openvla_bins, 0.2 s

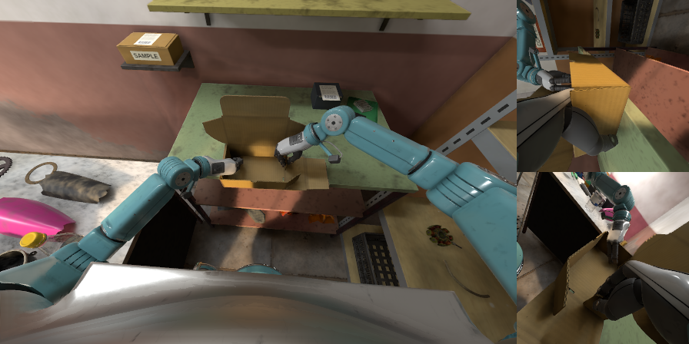R 96 -35 604, 0 45 89, -100 -6 4, 0, tips 15 39 123, 21 50 124, 3 52 125. L -108 -36 636, 0 -27 96, -100 -2 0, 26, tips 17 -25 124, 21 -66 124, 4 -67 125. Base. Head 4 57. Camera 1340, 0 -54 -84

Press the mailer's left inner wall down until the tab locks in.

128 128 128 128 128 128 0 128 128 128 128 128 128 128 128 128 128 128 128 128 128 128 161 128 136 128 128 116 128 128 119 129 128 128 128 128 128
